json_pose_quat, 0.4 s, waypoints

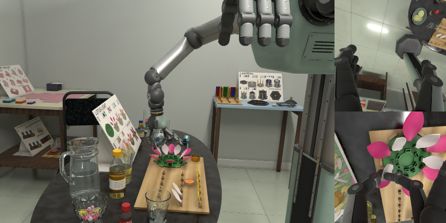R 395 -424 85, -9 2 -100, -98 19 9, 0, tips 0 -19 145, 23 101 130, 0 -5 135, -23 103 129. L 376 413 550, 0 0 -100, 0 -100 0, 126, tips 0 76 145, 23 -74 147, 0 -74 147, -23 -74 147. Base. Camera 537 823 530, -14 -97 -22, -99 13 3
{"right": {"position": [0.395, -0.424, 0.085], "rotation": [0.030, 0.635, -0.771, -0.035], "gripper": 0.000, "thumb": [0.000, -0.019, 0.145], "index": [0.023, 0.101, 0.130], "middle": [0.000, -0.005, 0.135], "ring": [-0.023, 0.103, 0.129]}, "left": {"position": [0.376, 0.413, 0.550], "rotation": [0.000, 1.000, 0.000, -0.001], "gripper": 0.126, "thumb": [0.000, 0.076, 0.145], "index": [0.023, -0.074, 0.147], "middle": [0.000, -0.074, 0.147], "ring": [-0.023, -0.074, 0.147]}, "base": [0.000, 0.000, 0.000]}

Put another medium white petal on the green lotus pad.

{"right": {"position": [0.395, -0.422, 0.085], "rotation": [0.031, 0.635, -0.771, -0.036], "thumb": [0.000, -0.012, 0.143], "index": [0.023, 0.103, 0.129], "middle": [0.000, -0.010, 0.132], "ring": [-0.023, 0.102, 0.129]}, "left": {"position": [0.376, 0.414, 0.550], "rotation": [0.001, 1.000, 0.000, 0.000]}}
